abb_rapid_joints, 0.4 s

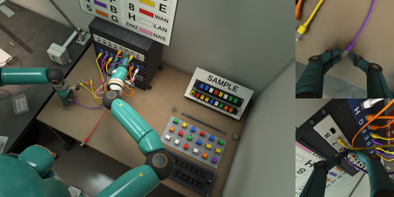R joints 84 50 -77 99 3 -47 -55, 671 -47 302, 92 33 -19, -34 48 -81, 14, tips 0 -6 145, 12 12 143, -12 37 147. L joints 66 48 -67 91 73 -82 84, 474 184 17, 0 1 -100, -87 -49 0, 20, tips 0 19 145, 12 -18 147, -12 -18 147. Torso joints 481. Base. Camera 160 -395 1171, 40 17 -90, 46 -89 3
T_ROB_R: MoveAbsJ [84.2,49.6,-76.5,99.5,3.5,-47.0,-54.9], vmax, fine, tool0;
T_ROB_R: g_MoveTo 13.7;
T_ROB_R: Set_thumb [0.0,-6.2,144.9];
T_ROB_R: Set_index [11.5,12.2,143.0];
T_ROB_R: Set_middle [-11.5,37.0,146.9];
T_ROB_L: MoveAbsJ [66.4,48.1,-67.1,90.8,72.5,-81.5,84.5], vmax, fine, tool0;
T_ROB_L: g_MoveTo 19.5;
T_ROB_L: Set_thumb [0.0,18.8,145.2];
T_ROB_L: Set_index [11.5,-17.9,147.1];
T_ROB_L: Set_middle [-11.5,-17.7,146.5];
Set_torso [481.1];
Set_base [0.0,0.0,0.0];

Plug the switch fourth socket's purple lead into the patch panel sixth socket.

T_ROB_R: MoveAbsJ [78.4,39.7,-75.5,94.4,-17.2,-61.6,-47.6], vmax, fine, tool0;
T_ROB_R: g_MoveTo 0.0;
T_ROB_R: Set_thumb [0.0,7.8,138.1];
T_ROB_R: Set_index [11.5,-10.1,131.2];
T_ROB_R: Set_middle [-11.5,32.5,147.0];
T_ROB_L: MoveAbsJ [66.2,47.7,-67.3,89.8,72.7,-81.5,83.9], vmax, fine, tool0;
T_ROB_L: g_MoveTo 20.5;
T_ROB_L: Set_thumb [0.0,19.1,145.3];
T_ROB_L: Set_index [11.5,-19.1,148.0];
T_ROB_L: Set_middle [-11.5,-17.2,146.1];
Set_base [0.1,0.0,0.0];
